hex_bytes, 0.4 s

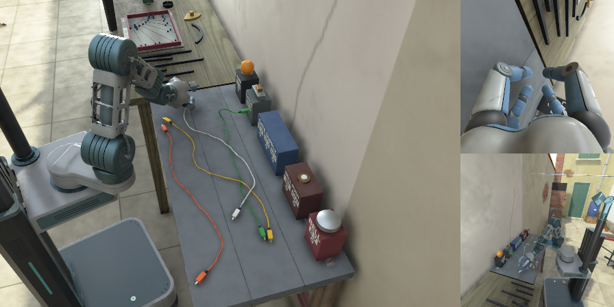R -169 933 1251, 28 58 77, 80 -58 15, 35, tips 0 -27 157, 27 0 157, 0 27 157, -27 0 157. Camera 990, 0 71 70, 100 0 0

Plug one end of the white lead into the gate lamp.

77D75E8F4800800800D5F8008367F27D98007F98007CA7F68268007F6
